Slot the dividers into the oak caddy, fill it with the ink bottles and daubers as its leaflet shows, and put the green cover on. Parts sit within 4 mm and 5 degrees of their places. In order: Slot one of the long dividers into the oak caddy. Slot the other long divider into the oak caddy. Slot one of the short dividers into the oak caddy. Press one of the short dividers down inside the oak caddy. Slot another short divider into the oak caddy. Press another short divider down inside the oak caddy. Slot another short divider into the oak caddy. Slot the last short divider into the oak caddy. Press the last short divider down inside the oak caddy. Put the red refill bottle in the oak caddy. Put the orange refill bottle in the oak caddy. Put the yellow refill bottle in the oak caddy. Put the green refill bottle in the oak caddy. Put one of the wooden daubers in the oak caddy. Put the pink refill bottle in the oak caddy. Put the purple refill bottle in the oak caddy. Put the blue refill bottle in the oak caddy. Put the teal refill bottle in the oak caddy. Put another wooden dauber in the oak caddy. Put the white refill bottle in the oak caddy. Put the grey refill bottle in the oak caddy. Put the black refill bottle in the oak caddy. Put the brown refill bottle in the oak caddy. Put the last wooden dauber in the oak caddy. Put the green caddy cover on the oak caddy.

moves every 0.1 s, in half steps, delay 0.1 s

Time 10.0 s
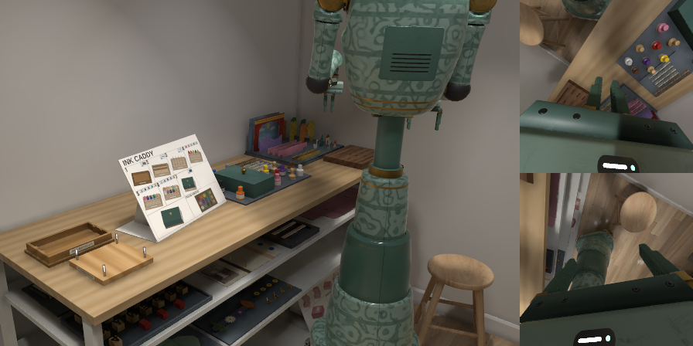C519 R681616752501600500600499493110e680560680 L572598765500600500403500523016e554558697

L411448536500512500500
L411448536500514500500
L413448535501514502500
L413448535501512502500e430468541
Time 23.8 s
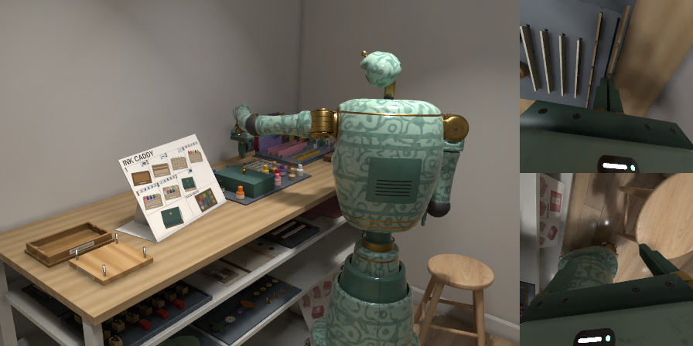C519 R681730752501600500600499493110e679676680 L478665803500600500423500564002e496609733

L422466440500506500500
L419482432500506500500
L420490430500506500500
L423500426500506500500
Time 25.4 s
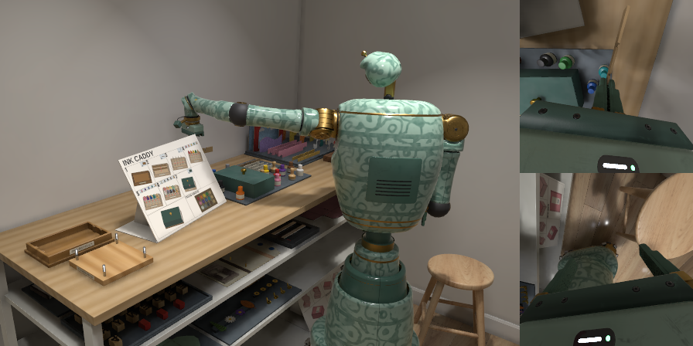C519 R681730752501600500600499493110e679676680 L429640738502600502438500579002e484589690

L485428444499508498500
L487440455500506500500
L490452465500504500500
L494468476
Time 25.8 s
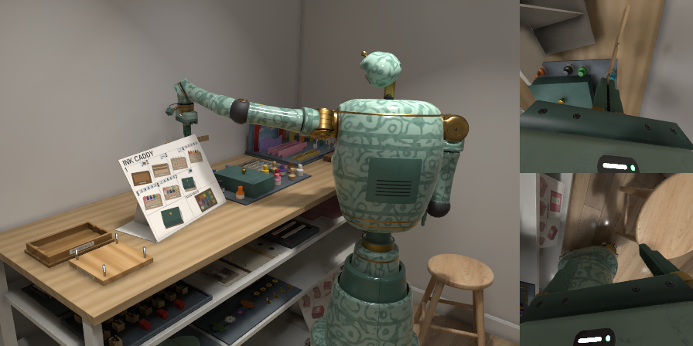C519 R680730752501600500600499493110e679676680 L426626727502600502443500582002e484586687

L496482486
L498490494
hold
L502500499
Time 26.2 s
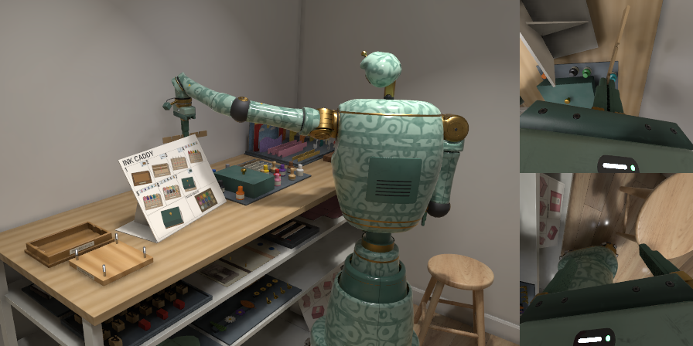C519 R680730752501600500600499493110e679676680 L425622724503600502443500582002e484585688

hold
hold
hold
B498501500
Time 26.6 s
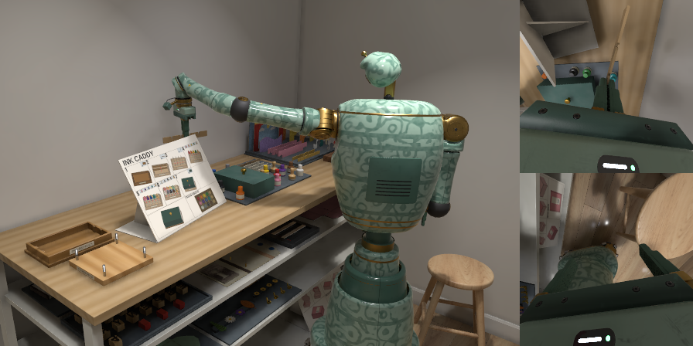C519 R680730752501600500600499493110e679676680 L425622724503600502443500582002e484585687

B495503500
B492506500
B488508500
B485511500
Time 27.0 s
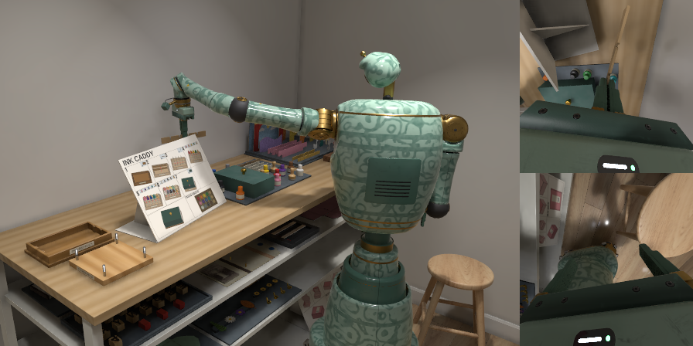C519 R678730749501600500600499493110e677676677 L423622721503600502443500582002e482585684

B482513500
B478515500
B475517500
B473519500
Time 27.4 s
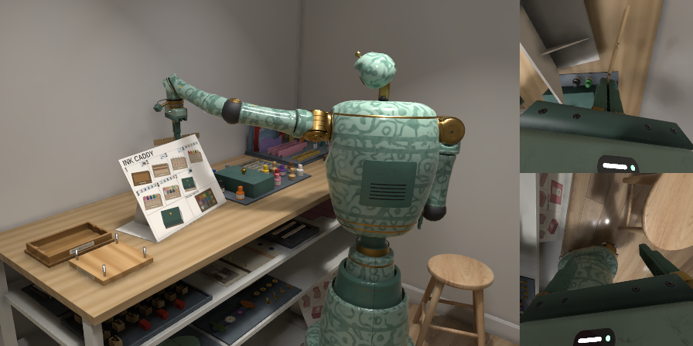C519 R671730740501600500600499493110e670676668 L416622713503600502443500582002e475585675

B470520501
B467522501
B466523500
B464525500
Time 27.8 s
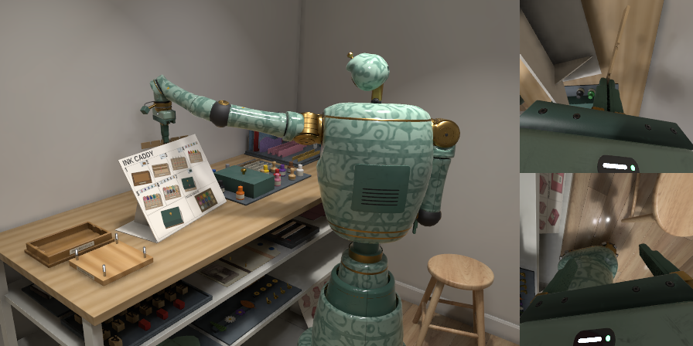C519 R662730729501600500600499493110e662676659 L407622701503600502443500582002e467585666

B463525501
B461526500
B461527500
B460528501
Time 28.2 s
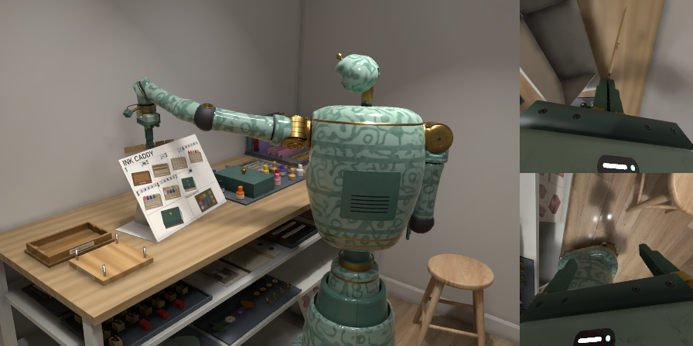C519 R648730711501600500600499493110e647676639 L393622683503600502443500582002e452585646

B459528501
B460527500
B461527500
L501498502500502500500 B461527500
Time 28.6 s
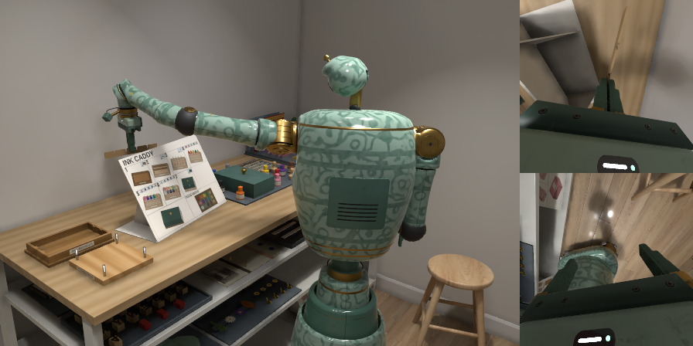C519 R635730695501600500600499493110e634676623 L380622666503600502443500582002e439585629

B462525501
B463525501
B466524500
B467522500
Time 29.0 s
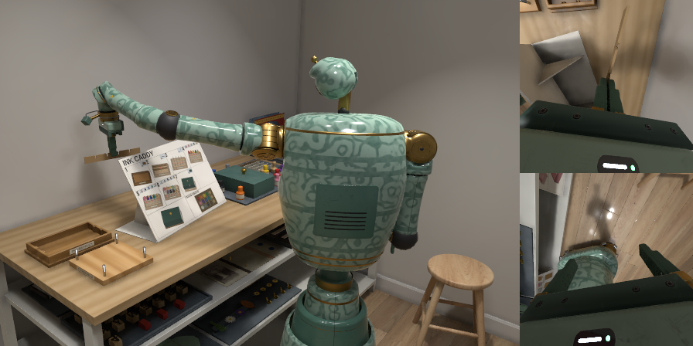C519 R623730680501600500600499493110e622676608 L368622651503600502443500582002e427585615

B469521500
B472519500
B475517501
B477516501
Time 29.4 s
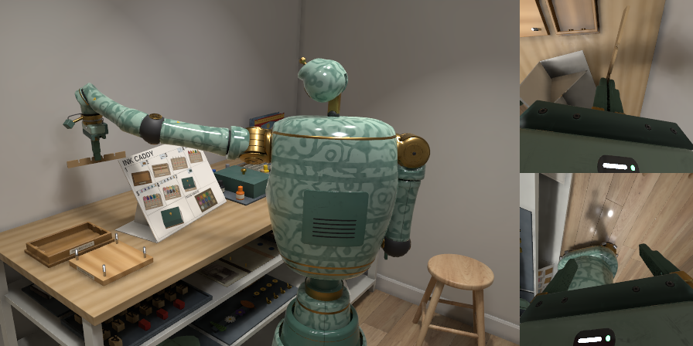C519 R614730668501600500600499494110e613676596 L359622639503600502443500582002e418585603

B481513500
B484511500
B487509500
B491507500
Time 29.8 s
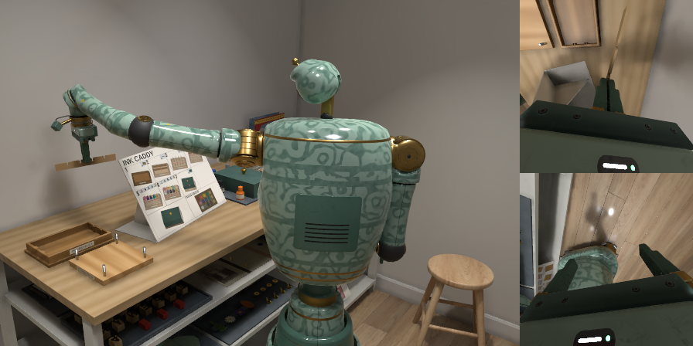C519 R609730661501600500600499494110e608676589 L354622632503600502443500582002e413585596

B494504500
hold
hold
hold
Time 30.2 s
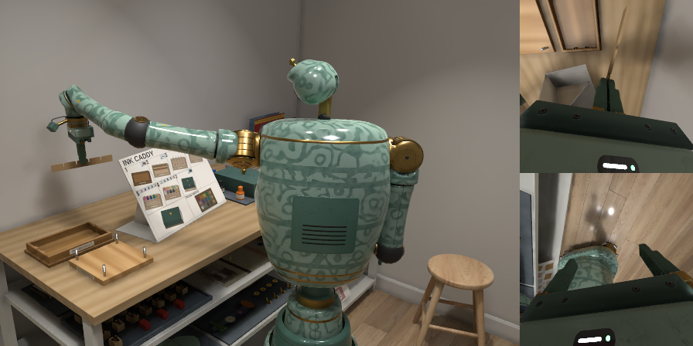C519 R608730659501600500600499494110e607676587 L352622630503600502443500582002e412585594

hold
hold
hold
hold
L500504494500498500500
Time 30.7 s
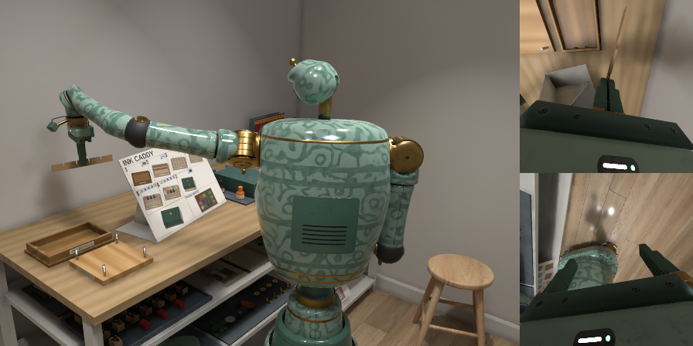C519 R608730660501600500600499494110e607676588 L353622630503600502443500582002e412585594

L498514486
L495526474500494500500
L495538461500490500500
L492552445499488503500
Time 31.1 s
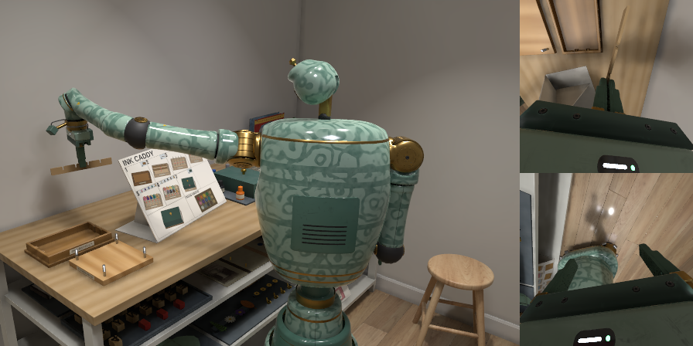C519 R608730660501600500600499494110e607676588 L352626627503600502441500581002e412585591

L490564435499486503500
L488570431498484501500
L488570431498484501500
L488570431498484501500
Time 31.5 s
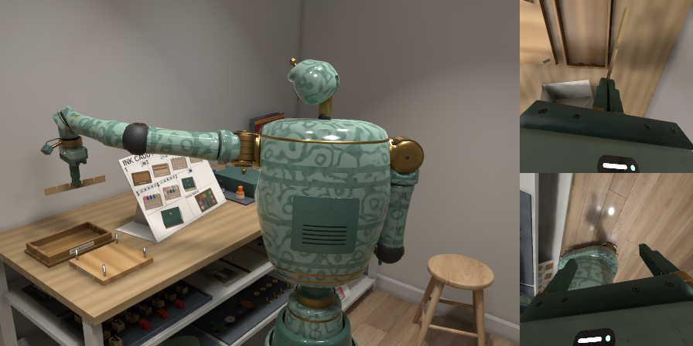C519 R608730660501600500600499494110e607676588 L349641613501600501432500573002e414588579

L490570430499484503500
L491566437499486503500
L492562449498488501500
L493552464498492501500
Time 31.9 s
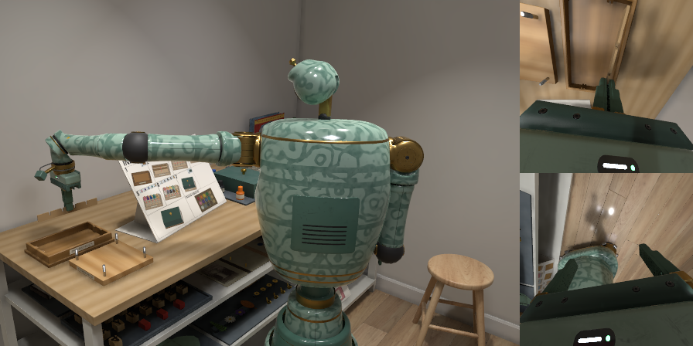C519 R608730660501600500600499494110e607676588 L347656599500600501424500565002e415593574

L495544478
L499530487500498500500
L500518496
L500508500
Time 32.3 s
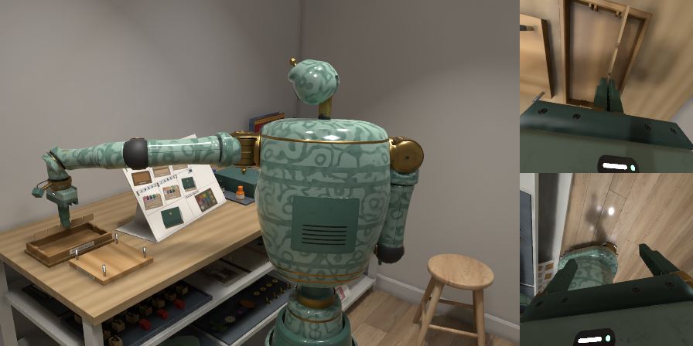C519 R608730660501600500600499494110e607676588 L346665595500600500422500563002e414596574

hold
hold
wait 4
L499500498
hold
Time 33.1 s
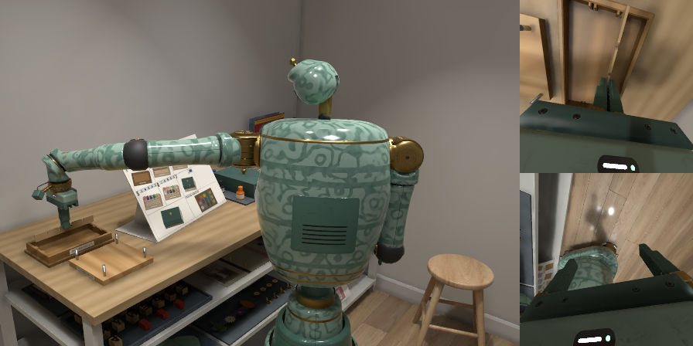C519 R608730660501600500600499494110e607676588 L346666595500600500422500563002e414597574

hold
hold
L502506499
L502514499
L502522499500498500500
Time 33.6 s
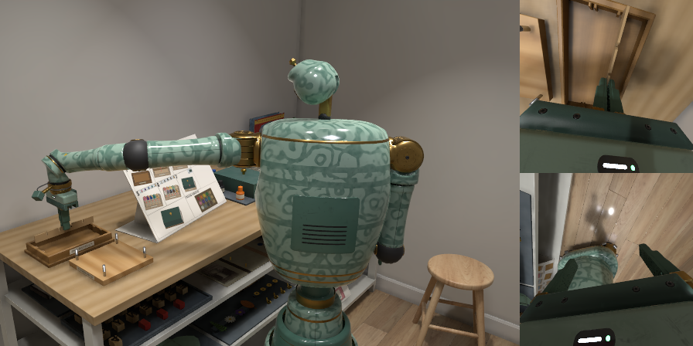C519 R608730660501600500600499494110e607676588 L346667594500600500422500563002e414598575

L502526499
L500526500
L500524500
L500522500
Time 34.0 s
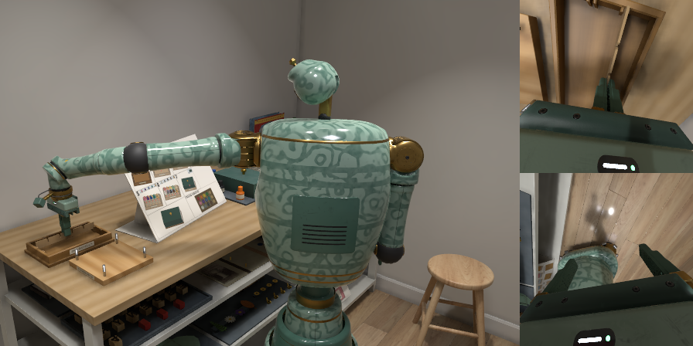C519 R608730660501600500600499494110e607676588 L346672594501600500422500562002e414600575

L500516500
L500508500
hold
hold
L500500500498500501512
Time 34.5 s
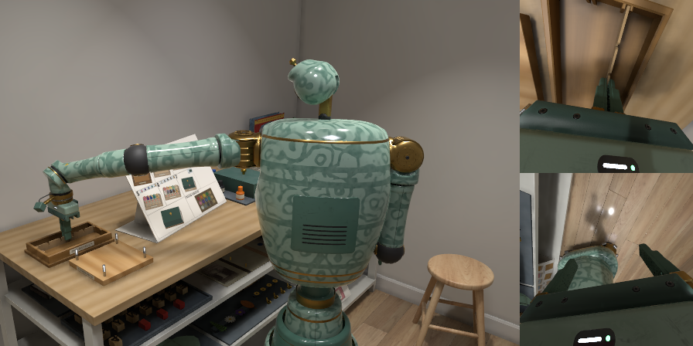C519 R608730660501600500600499494110e607676588 L346675594501600500422500562002e414602577

hold
hold
L501500497
L501494497
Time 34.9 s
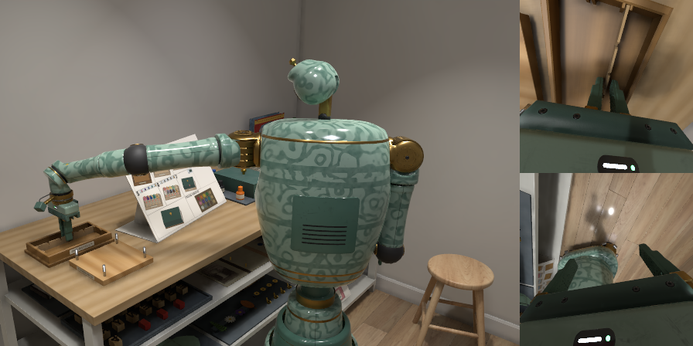C519 R608730660501600500600499494110e607676588 L346675594500600499422501562014e414601576

L499484498
L500472500
L501458502
L500448511
